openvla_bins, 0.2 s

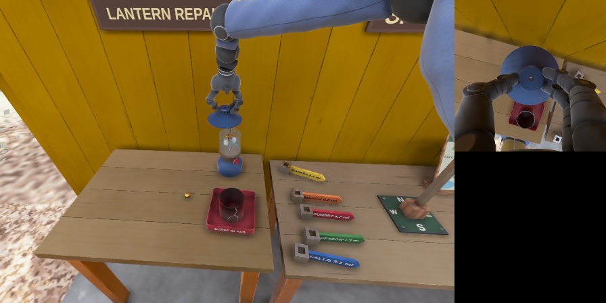R -12 -189 886, -5 52 85, 99 -9 11, 41, tips 0 -32 176, 15 32 178, -15 31 178. Camera 801, 0 -78 -63

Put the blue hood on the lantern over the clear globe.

142 129 143 129 128 127 44 128 128 128 128 128 128 128 128 128
